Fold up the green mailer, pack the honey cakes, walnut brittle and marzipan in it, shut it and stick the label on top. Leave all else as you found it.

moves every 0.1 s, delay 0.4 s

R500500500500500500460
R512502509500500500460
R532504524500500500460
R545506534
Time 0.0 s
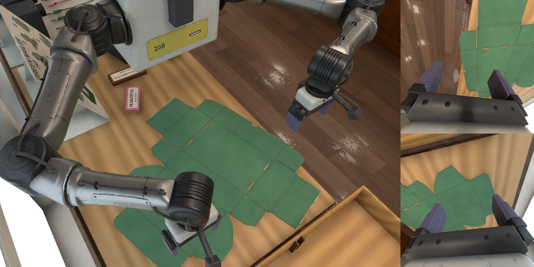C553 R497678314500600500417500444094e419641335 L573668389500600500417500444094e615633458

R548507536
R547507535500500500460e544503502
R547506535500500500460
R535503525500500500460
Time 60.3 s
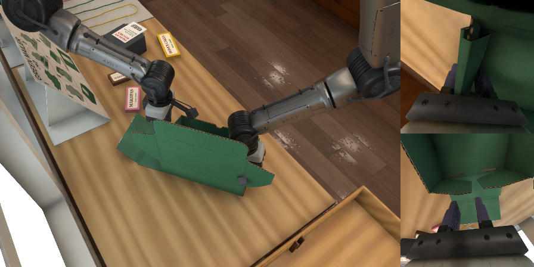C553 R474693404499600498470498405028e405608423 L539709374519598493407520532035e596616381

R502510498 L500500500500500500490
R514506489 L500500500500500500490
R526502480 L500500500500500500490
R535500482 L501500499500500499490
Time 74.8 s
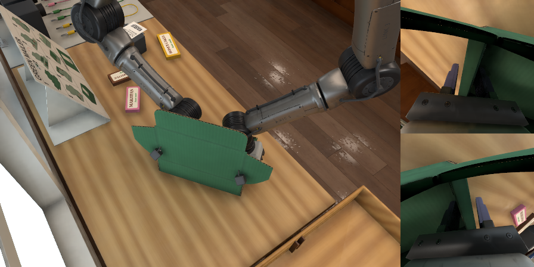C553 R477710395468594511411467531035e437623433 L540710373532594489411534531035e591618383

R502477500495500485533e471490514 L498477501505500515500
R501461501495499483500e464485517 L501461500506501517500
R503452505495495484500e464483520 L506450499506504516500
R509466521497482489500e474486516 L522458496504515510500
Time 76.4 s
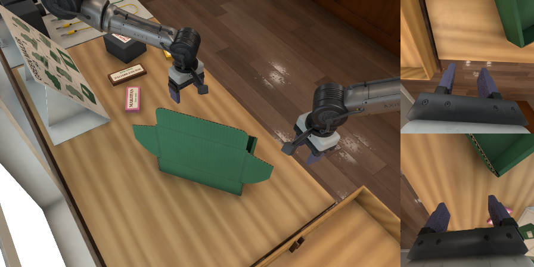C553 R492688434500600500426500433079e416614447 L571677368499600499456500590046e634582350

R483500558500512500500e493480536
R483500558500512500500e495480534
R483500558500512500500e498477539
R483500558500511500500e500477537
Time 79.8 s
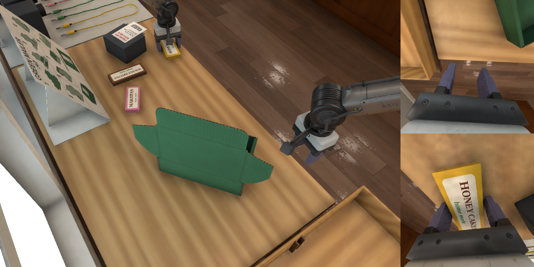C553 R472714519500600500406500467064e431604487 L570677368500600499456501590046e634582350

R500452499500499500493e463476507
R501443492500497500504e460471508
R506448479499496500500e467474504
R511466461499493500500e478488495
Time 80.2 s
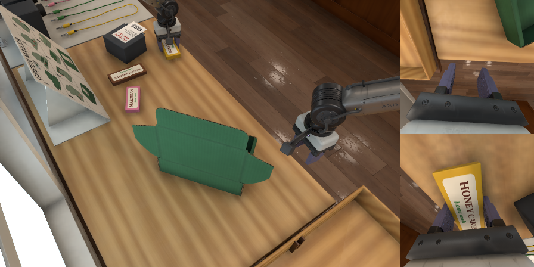C553 R472713519500600500406500467057e430604487 L571677368500600499456501590046e634582350

R515484449500490500500e488502486
R518495441500489500500e495512481
R519499441499489500500e499516478
R517501442499489500500e501519475
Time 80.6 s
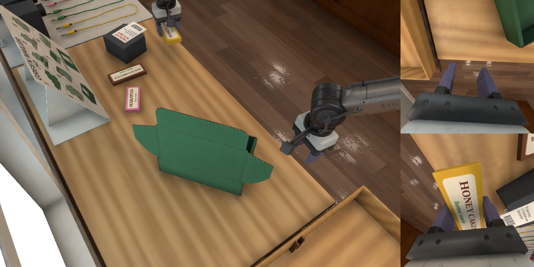C553 R473690512500600500407500462057e415593489 L570677368500600499456501590046e634582350

R517501442500488500500e503520472
R518500441500488500500e505521470
R518500441500489500500e507521467
R517501441500489500500e508521465
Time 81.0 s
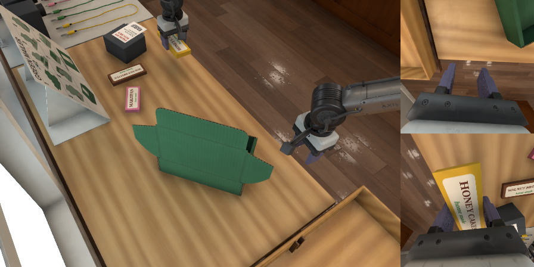C553 R480688487500600500415500448057e411597482 L571677368500600499456501590046e634582350

R517501442500489499500e509520462
R517501442500489499500e511519460
R517500441500489500500e513517458
R518500441500489500500e515516456
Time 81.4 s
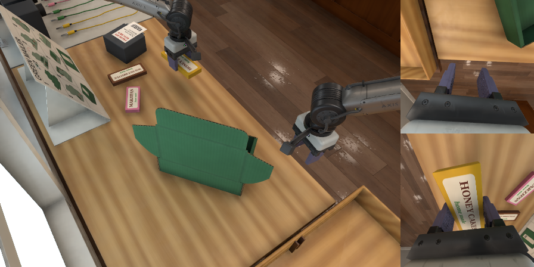C553 R488688462500600500425500433057e413606469 L571677368500600499456501590046e634582350

R517500442500489500500e515513455
R517500442499489500500e516510454
R517500442499489500500
R518500442500489500500
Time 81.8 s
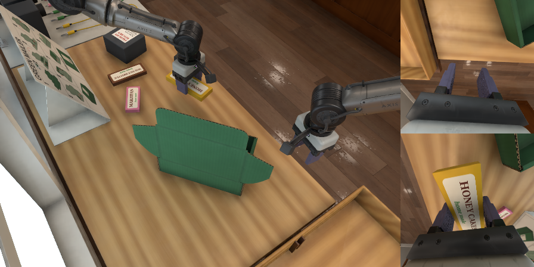C553 R495688436500600500438501422057e418614451 L570677368500600499456501590046e634582350

R517500441500489500500
R517499441500489500500
R516499446500489500500e519497455
R510499467500493500500
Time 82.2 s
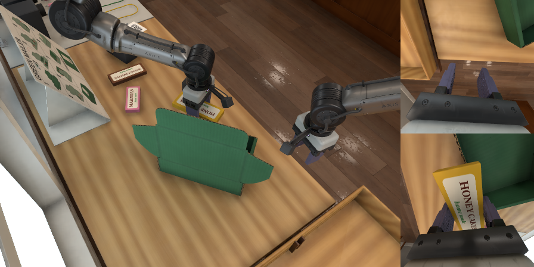C553 R502689411500600500452500412057e425619431 L571677368500600499456501590046e634582350

R503499488 L500500500
R499500501
hold
hold
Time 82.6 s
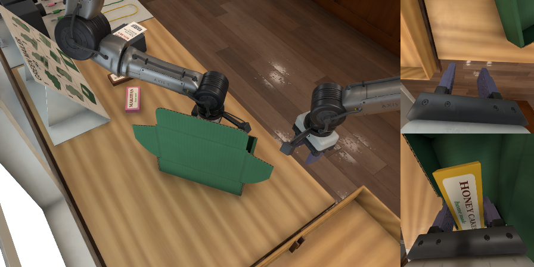C553 R509688387500600500467500406057e434619412 L571677368500600499456501590046e634582350

hold
R500500501
R500500501
hold
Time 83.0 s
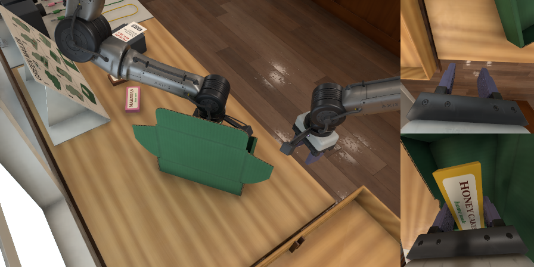C553 R509688386500600500467500405057e434619409 L570677368500600499456501590046e634582350

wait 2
R500519500
R500538500
R501544501
R501541500
R500535500
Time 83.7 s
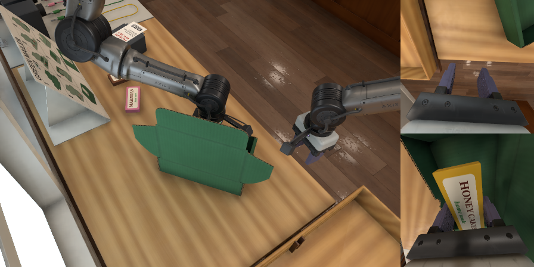C553 R509688386500600500467500406057e434619409 L571677368500600499456501590046e634582350

R500525500500500500515
R500513500
hold
hold
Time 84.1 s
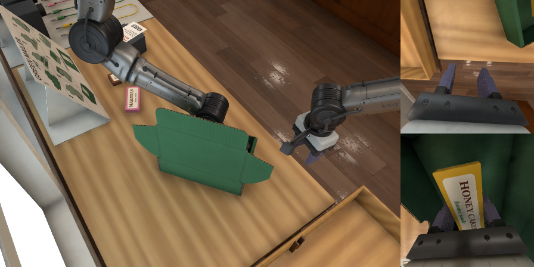C553 R509706386500600500467500406057e442621411 L570677368500600499456501590046e634582350

R499500500
hold
R500496500
R500476500e485496496
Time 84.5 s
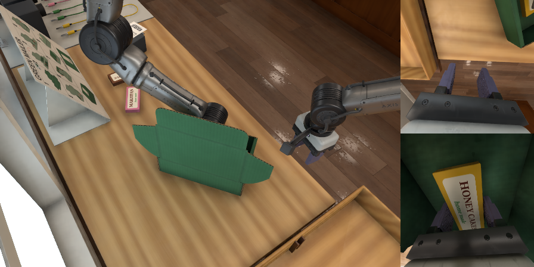C553 R510713386500600500467500405065e446622412 L570677368500600499456501590046e634582350

R500454500e474493494
R497444501500499500500e472492496
R494447507500498500503e473492499
R482465521500494500500e468492507
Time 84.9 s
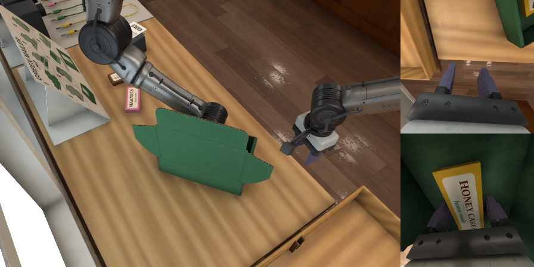C553 R509713386500600500467500405072e446622412 L571677368500600499456501590046e634582350

R468485535500490500500e462491516
R461498542500488500500e460489521
R460502544500487500500e462487523
R461502543500488501500e464485523
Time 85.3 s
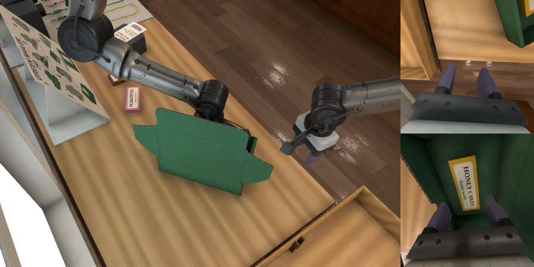C553 R508691387500600500469500405072e434619410 L571677368500600499456500590046e634582350

R461502543501488500500e466484523
R461503543501488500500e468484535
R461502543500488500500e471483549
R462501545500487500500e473480550
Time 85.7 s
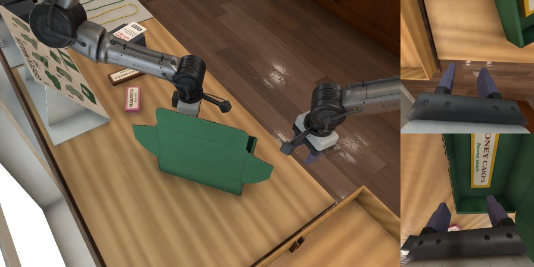C553 R493687404500600500485500401075e417614419 L570677368500600500456500590046e634582350

R461501543500487500500e475476549
R461501542500488500500e478473547
R461500543500488500500e481471544
R460500543500488500500e483469540
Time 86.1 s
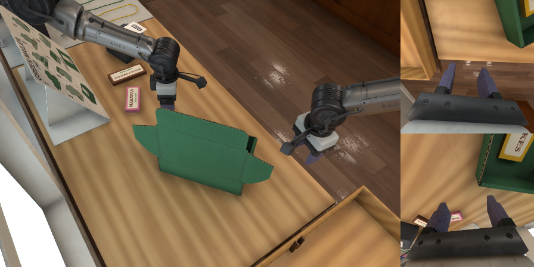C553 R477688423500600500503500400075e403607434 L571677368500600500456500590046e634582350

R460500543500488501500e486469538
R461500543500488500500
R462500543500488500500
R461502542500488500500e494472527
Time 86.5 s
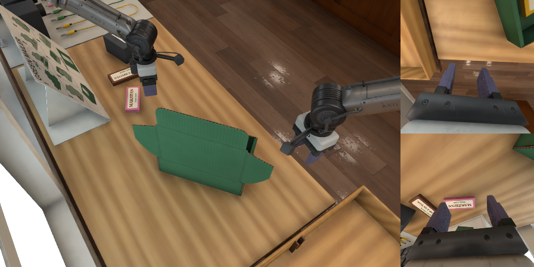C553 R460688442501600500522500403075e394595454 L571677368500600500456500590046e634582350

R464506540500488500500
R474517530500491500500
R485526515500496500500
R495519505500499500500
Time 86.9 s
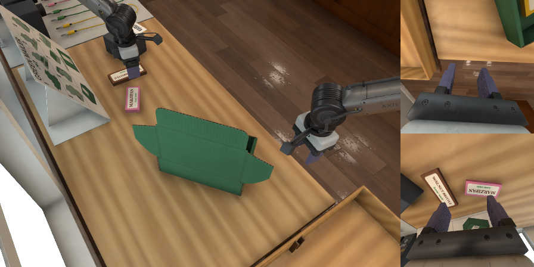C553 R443689461500600500540500408075e388582468 L570677368500600500456500590046e634582350

hold
hold
R500500499
hold
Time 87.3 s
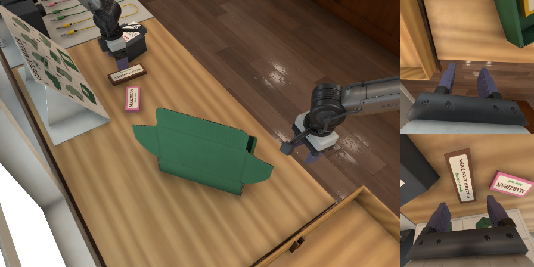C553 R431695474501600500552500414075e389579474 L570677368500600499456501590046e634582350

hold
hold
R500500499
hold
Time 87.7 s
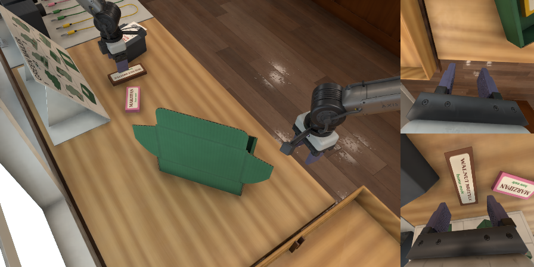C553 R431697474500600500552500414075e389580473 L571677368500600499456501590046e634582350

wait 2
R498521500
R496541500
R498542498
R498530500500500500473
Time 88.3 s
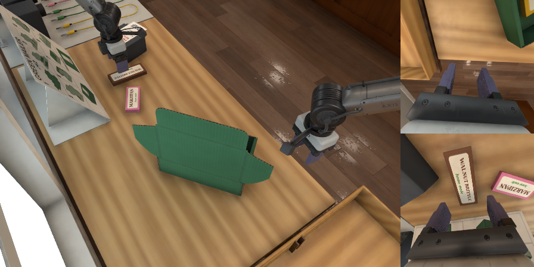C553 R431697474500600500552500414075e389580473 L570677368500600499456501590046e634582350

R498515501
R499505500
hold
hold
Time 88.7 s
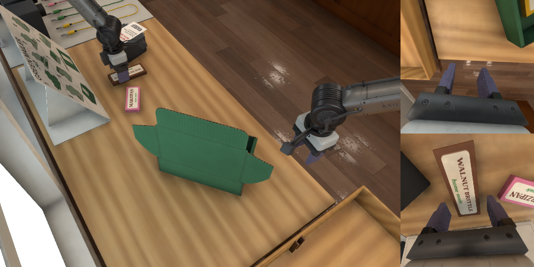C553 R430710473501600500552500414075e395590470 L571677368500600499456501590046e634582350

hold
hold
hold
R500495500
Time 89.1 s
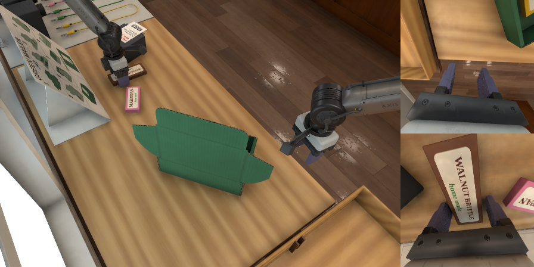C553 R429714473500600500552500414067e397593469 L570677368500600499456501590046e634582350

R500473500500500500493
R500451499500500500504
R505443492500502500500e475461510
R516449482500506500500e482470505
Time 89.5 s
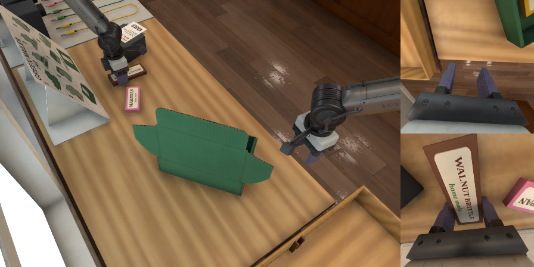C553 R429714473500600500552500414054e397593469 L571677368500600499456501590046e634582350

R529467468500509500500
R537485459500512500500
R542497453499513500500
R543500453500514500500
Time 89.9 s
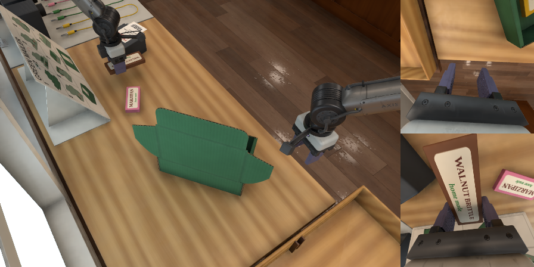C553 R430697472500600500551500414054e389580473 L570677368500600500456500590046e634582350

R542501453500514500500e516534475
R542501453500514499500e519534473
R541501453500513499500e522534473
R541500454500513500500e526533473
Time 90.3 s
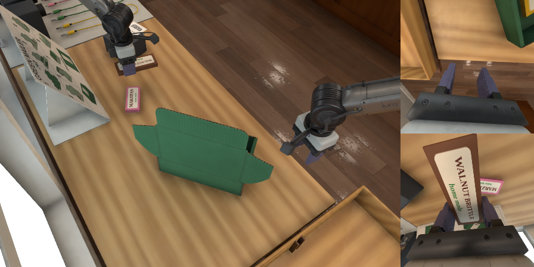C553 R442688458500600500538500407054e389583469 L571677368500600499456501590046e634582350

R541500454499513500500e529532473
R542500454499514500500e532531472
R541500454500514500500
R541500453500513500500
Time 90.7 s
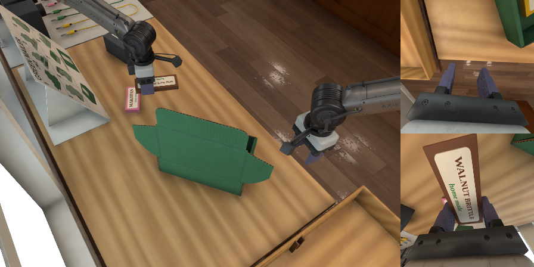C553 R463688435500600500515500401054e397598458 L570677368500600499456501590046e634582350

R541500453500513500500
R541499454500514499500
R541499454500514499500
R538499457500512500500
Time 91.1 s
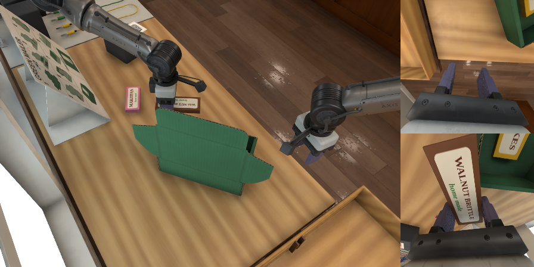C553 R480689415500600500495500400054e411611446 L570677368500600499456501590046e634582350

R525499474499507500500
R508499492499503500500
R498500501
hold
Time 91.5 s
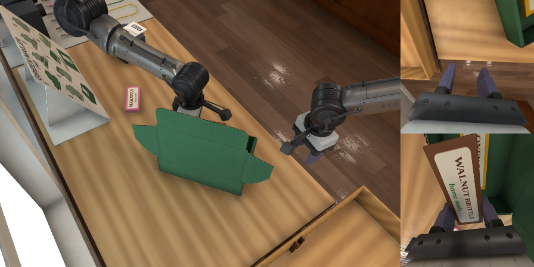C553 R498689395500600500474501403054e429621433 L570677368500600499456501590046e634582350

R501504499
R500524500
R499544500e512502494
R500547500
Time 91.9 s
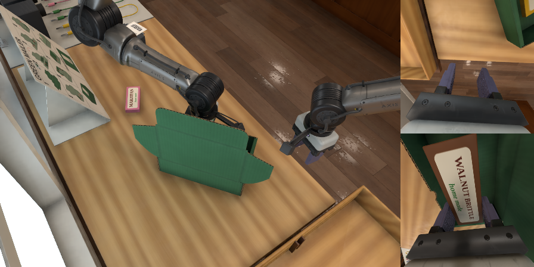C553 R504688388500600500467500405054e436623429 L570677368500600500456500590046e634582350

R499538500500500500515
R500521501
hold
hold
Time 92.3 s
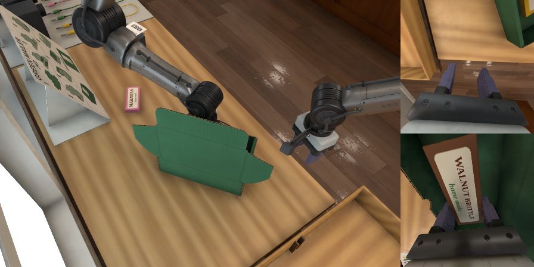C553 R504699388500600500467500405054e439623428 L571677368500600499456501590046e634582350

hold
hold
R499497500
R500480500
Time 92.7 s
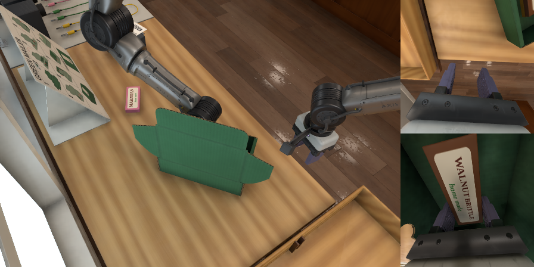C553 R504709388500600500467500405054e444624427 L570677368500600499456501590046e634582350

R499461500
R498453502500501500500
R493456507500504500500
R479471520500512500500e474493524
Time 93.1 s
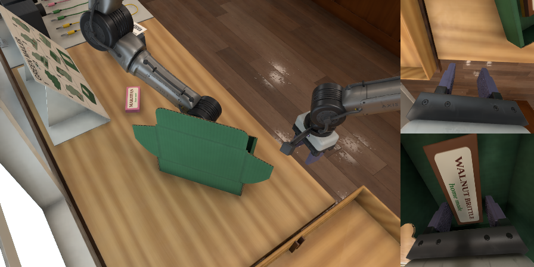C553 R504708388500600500467500405069e443624427 L571677368500600499456501590046e634582350

R464487533500519500500
R457498541501523500500
R456502542500524500500
R457503541500524500500
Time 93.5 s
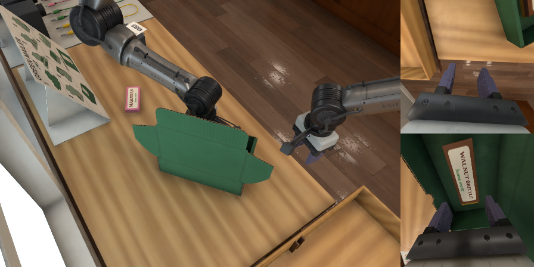C553 R503690389500600500465500406069e436623431 L571677368500600499456501590046e634582350

R456503541500524500500
R456502541500524500500e473472542
R456501541500524500500e474469539
R456501541500524500500e477467537
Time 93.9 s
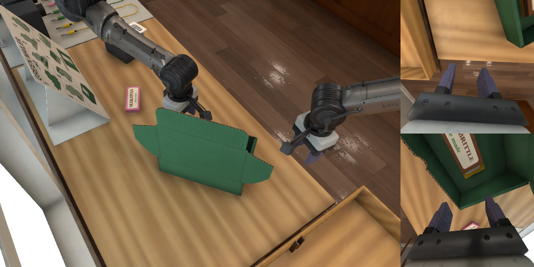C553 R486687405500600500437500422069e423617450 L571677368500600500456500590046e634582350

R457501541500524500500e480465534
R457503541500523500500e482465529
R459506539500522500500
R471517528500516500500
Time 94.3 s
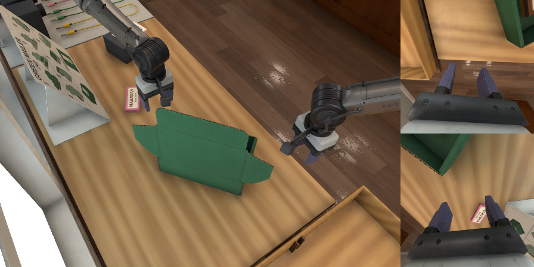C553 R467688423500600500414500450069e411604469 L570677368500600500456500590046e634582350

R485526515500509500500
R495520504
hold
hold
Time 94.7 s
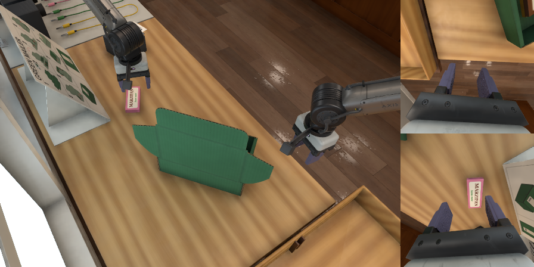C553 R449690441500600500402500483069e403590482 L570677368500600500456500590046e634582350

hold
hold
hold
R500521502
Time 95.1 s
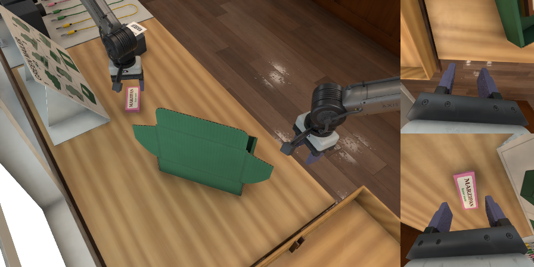C553 R445697445501600500400500491069e405590483 L571677368500600499456501590046e634582350

R500541503
R501541502500501501500
R499530501500501501473
R499516501
hold
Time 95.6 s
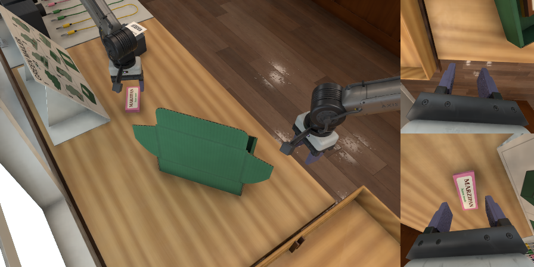C553 R444700445500600500400500490069e406592482 L570677368500600500456500590046e634582350

hold
hold
hold
hold
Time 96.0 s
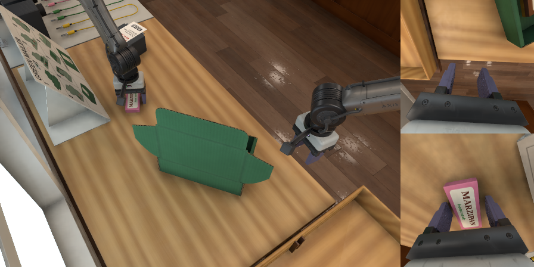C553 R445714446500600500400500491068e413600479 L571677368500600499456501590046e634582350

hold
R500496500500500500493
R500474500500500500504e485485506
R501450499500499500500
R507443493500495500500
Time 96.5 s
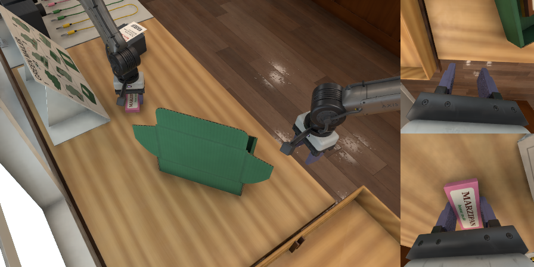C553 R445714446500600500400500491048e413600479 L571677368500600499456501590046e634582350

R519449483500490500500
R533468470500484500500
R542487462500480500500
R548497457500477499500
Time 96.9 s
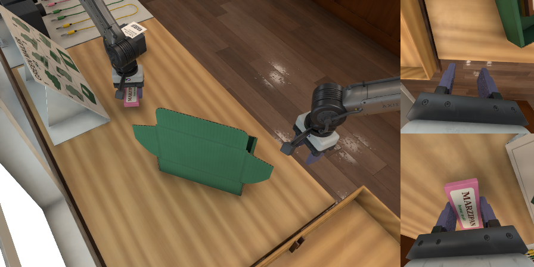C553 R445703445499600500400499491048e407594481 L570677368500600499456501590046e634582350

R548500457500476500500e522538462
R546501457500477500500
R546501457500477500500
R547500458500477500500
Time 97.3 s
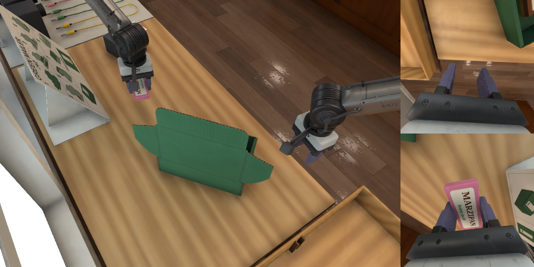C553 R454689436499600500404499473048e407596479 L570677368500600500456500590046e634582350

R547499458500476500500
R547499458500476500500
R546500458500477500500e532518446
R546500459501477500500
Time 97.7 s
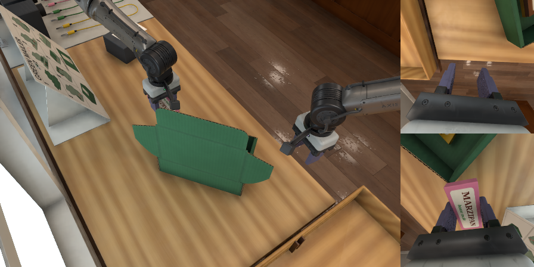C553 R477689415500600500422500438048e418611462 L570677368500600499456501590046e634582350

R543499461500479500500
R528499476500487499500
hold
R498500501
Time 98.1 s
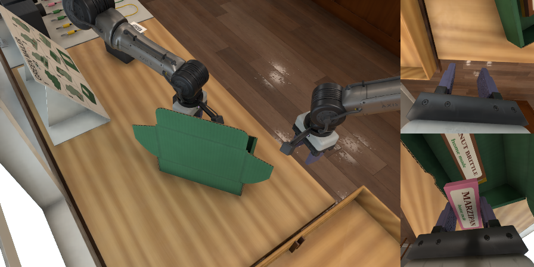C553 R498689397500600500449500414048e432621440 L571677368500600499456501590046e634582350

R499500501500500500500
R500503500
R500520500
R500537500
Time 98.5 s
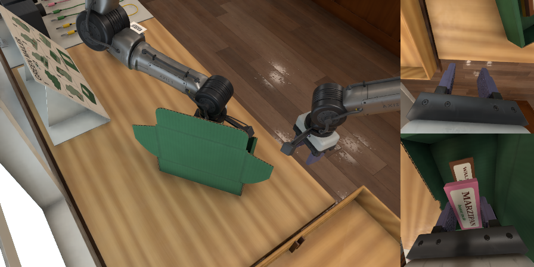C553 R510689386500600500467500405048e441624426 L571677368500600499456501590046e634582350

R500538500
R500530500499500500516
R499516500
hold
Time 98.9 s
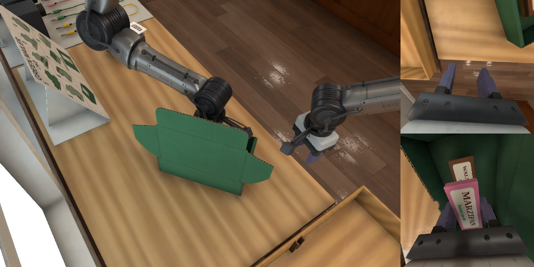C553 R509692386500600500467500405048e442624426 L570677368500600499456501590046e634582350

hold
hold
R500500500
R500497500
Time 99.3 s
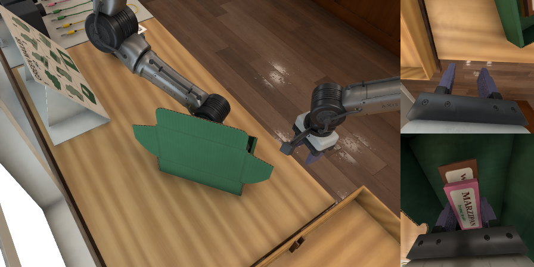C553 R509705386499600500467500405048e447625426 L570677368500600499456501590046e634582350

R500482500
R500467500e486497501 L498498499500502500484
R498460501 L489487498500515500500
R492459502501500500467 L480476496500529500500
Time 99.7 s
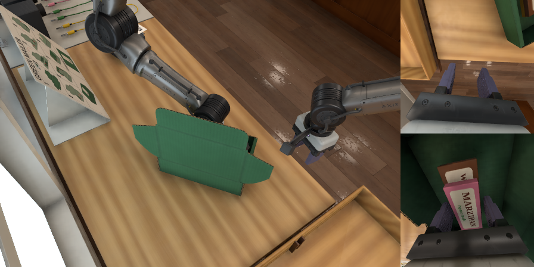C553 R509705386500600500467499405064e447625426 L570677368500600499456501590046e634582350

R477461508 L476471495501536500500
R461463513 L474470494501536501500
R451465517 L469469488501533504500
R449467518 L465470480502528509500
